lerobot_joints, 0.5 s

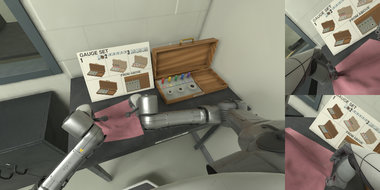R joints 32 41 -68 123 5 -79 79, 531 -106 45, 5 5 -100, 100 7 5, 51, tips 13 17 134, 25 84 136, 7 83 135, -11 84 131. L joints 16 22 -48 124 -11 -95 59, 523 116 77, 10 1 -99, -99 -10 -10, 0, tips 17 -41 134, 24 -49 134, 6 -53 136, -11 -51 131. Torso joints 837. Base. Head -18 50. Camera 128 -24 671, 61 -20 -77, -31 -95 0
{"right_j1.pos": 31.6, "right_j2.pos": 41.4, "right_j3.pos": -67.9, "right_j4.pos": 122.6, "right_j5.pos": 5.2, "right_j6.pos": -79.5, "right_j7.pos": 79.4, "right_grip.pos": 49, "right_thumb_x.pos": 13.0, "right_thumb_y.pos": 16.8, "right_thumb_z.pos": 134.0, "right_index_x.pos": 25.2, "right_index_y.pos": 84.3, "right_index_z.pos": 135.8, "right_middle_x.pos": 6.9, "right_middle_y.pos": 83.5, "right_middle_z.pos": 134.9, "right_ring_x.pos": -11.4, "right_ring_y.pos": 84.0, "right_ring_z.pos": 131.0, "left_j1.pos": 15.8, "left_j2.pos": 21.9, "left_j3.pos": -47.5, "left_j4.pos": 123.7, "left_j5.pos": -10.9, "left_j6.pos": -95.0, "left_j7.pos": 59.0, "left_grip.pos": 0, "left_thumb_x.pos": 16.9, "left_thumb_y.pos": -40.9, "left_thumb_z.pos": 134.4, "left_index_x.pos": 23.6, "left_index_y.pos": -48.7, "left_index_z.pos": 133.8, "left_middle_x.pos": 6.2, "left_middle_y.pos": -52.5, "left_middle_z.pos": 136.0, "left_ring_x.pos": -11.4, "left_ring_y.pos": -51.5, "left_ring_z.pos": 131.1, "t1.pos": 836.7, "forward.pos": 0.0, "left.pos": 0.0, "turn_left.pos": 0.0, "pan.pos": -17.9, "tilt.pos": 50.1}

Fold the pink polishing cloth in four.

{"right_j1.pos": 30.3, "right_j2.pos": 41.2, "right_j3.pos": -68.9, "right_j4.pos": 120.9, "right_j5.pos": 4.0, "right_j6.pos": -77.3, "right_j7.pos": 80.8, "right_grip.pos": 48, "right_thumb_x.pos": 13.0, "right_thumb_y.pos": 17.6, "right_thumb_z.pos": 134.0, "right_index_x.pos": 25.2, "right_index_y.pos": 83.2, "right_index_z.pos": 134.8, "right_middle_x.pos": 6.9, "right_middle_y.pos": 83.6, "right_middle_z.pos": 134.9, "right_ring_x.pos": -11.3, "right_ring_y.pos": 84.2, "right_ring_z.pos": 130.9, "left_j1.pos": 15.8, "left_j2.pos": 21.9, "left_j3.pos": -47.6, "left_j4.pos": 123.6, "left_j5.pos": -10.9, "left_j6.pos": -95.0, "left_j7.pos": 59.0, "left_grip.pos": 0, "left_thumb_x.pos": 20.3, "left_thumb_y.pos": -69.4, "left_thumb_z.pos": 121.5, "left_index_x.pos": 20.2, "left_index_y.pos": -35.6, "left_index_z.pos": 126.9, "left_middle_x.pos": 5.5, "left_middle_y.pos": -42.7, "left_middle_z.pos": 130.9, "left_ring_x.pos": -11.4, "left_ring_y.pos": -51.2, "left_ring_z.pos": 130.9, "t1.pos": 836.8, "forward.pos": -0.1, "left.pos": 0.1, "turn_left.pos": 0.0, "pan.pos": -17.9, "tilt.pos": 50.1}
